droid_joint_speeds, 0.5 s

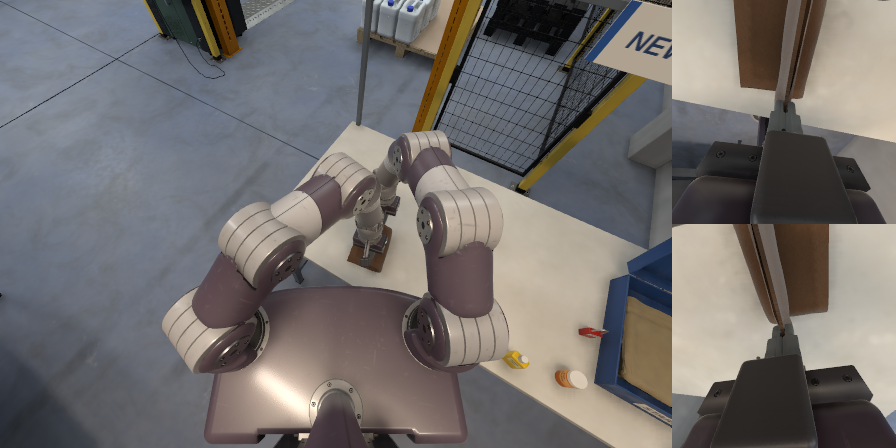R joints -6 54 38 65 -14 27 -138, 472 -169 911, -5 -12 -99, 39 91 -13, 4. L joints -44 55 31 78 28 15 -6, 339 -117 912, -5 -12 -99, -39 -91 13, 4. Torso joints 893. Base. Head 0 62. Camera 8 -1 1749, 47 0 -88, 0 -100 0

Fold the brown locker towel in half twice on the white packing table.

[0.19, -0.19, 0.07, 0.22, 0.16, -0.17, -0.33, 0.95, -0.20, 0.09, -0.26, 0.06, -0.55, 0.10, 0.74, 0.98, 0.000, 0.000, 0.000, 0.000, 0.00, 0.00]
